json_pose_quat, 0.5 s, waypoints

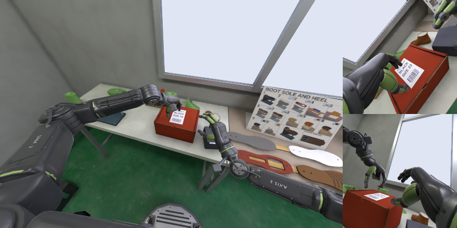R 475 -83 188, 69 63 -36, 47 -1 88, 60, tips 15 9 125, 24 85 125, 6 84 125, -10 40 66, -22 39 59. L 560 59 167, 11 -7 -99, -83 55 -13, 60, tips 15 -8 124, 24 -83 126, 6 -83 125, -10 -40 66, -21 -40 59. Base. Camera 105 10 608, 70 10 -70, 14 -99 0
{"right": {"position": [0.475, -0.083, 0.188], "rotation": [0.137, 0.452, 0.690, 0.548], "gripper": 0.060, "thumb": [0.015, 0.009, 0.125], "index": [0.024, 0.085, 0.125], "middle": [0.006, 0.084, 0.125], "ring": [-0.010, 0.040, 0.066], "little": [-0.022, 0.039, 0.059]}, "left": {"position": [0.560, 0.059, 0.167], "rotation": [0.032, -0.473, 0.879, -0.057], "gripper": 0.060, "thumb": [0.015, -0.008, 0.124], "index": [0.024, -0.083, 0.126], "middle": [0.006, -0.083, 0.125], "ring": [-0.010, -0.040, 0.066], "little": [-0.021, -0.040, 0.059]}, "base": [0.000, 0.000, 0.000]}

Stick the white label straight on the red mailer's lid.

{"right": {"position": [0.474, -0.082, 0.189], "rotation": [0.137, 0.452, 0.690, 0.549], "gripper": 0.069, "thumb": [0.015, 0.005, 0.125], "index": [0.024, 0.089, 0.125], "middle": [0.006, 0.089, 0.125], "ring": [-0.010, 0.040, 0.065], "little": [-0.021, 0.039, 0.059]}, "left": {"position": [0.551, 0.152, 0.230], "rotation": [0.031, -0.473, 0.879, -0.057], "thumb": [0.015, -0.009, 0.125], "index": [0.024, -0.085, 0.125], "middle": [0.006, -0.084, 0.125]}}
